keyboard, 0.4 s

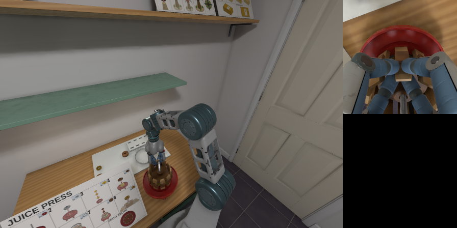R -86 641 457, 5 99 -14, 86 -12 -50, 12, tips 0 -14 156, 16 0 156, 0 17 156, -15 0 156. Base. Camera 780, 0 55 83, 100 0 0

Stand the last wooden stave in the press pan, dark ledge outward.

> x1 thumb 0 -13 7 index 19 1 9 middle 2 20 11 ring -21 1 12
